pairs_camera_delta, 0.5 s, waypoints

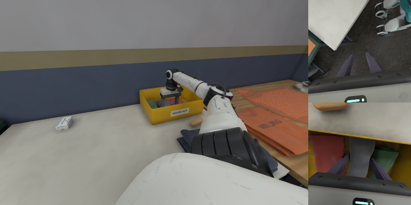R 104 55 803, -2 85 52, -94 16 -29, 85. L -398 334 -112, -10 79 60, 91 32 -28, 51. Base. Head -66 29. Camera 461, 0 -88 -48

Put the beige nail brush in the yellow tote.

R: position x=+0 y=-32 z=-17 rotation rx=+1.7 ry=+0.8 rz=+0.9 grip=+1 | base forward=+0 left=+0 turn_left=+0.0
